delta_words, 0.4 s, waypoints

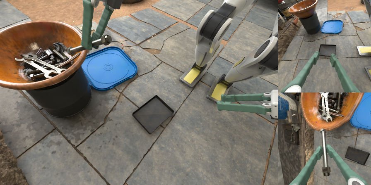R -119 270 341, -35 88 -32, 39 45 80, 14. L 326 394 236, -66 65 36, 67 30 68, 42. Camera 747, 7 83 55, 100 -8 0

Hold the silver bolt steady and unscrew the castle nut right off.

R right 144 down 47 near 56 tipnear 17 cw 10 tipright 14 close 14 L left 24 up 53 near 22 tipnear 23 cw 8 tipright 13
